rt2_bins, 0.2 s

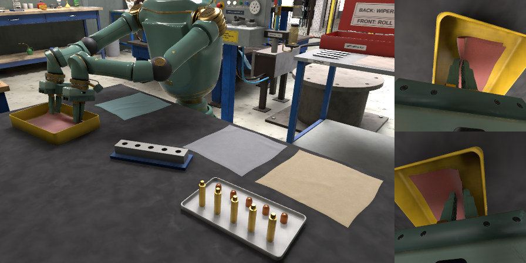R 680 -112 32, 25 6 -97, -95 -16 -26, 15. L 657 38 32, 26 5 -96, 95 16 27, 7. Base. Camera 1106 1087 486, -65 -62 -44, -68 73 0

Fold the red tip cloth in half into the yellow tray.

0 128 128 128 128 128 128 218 128 128 128 128 128 128 217 128 128 128
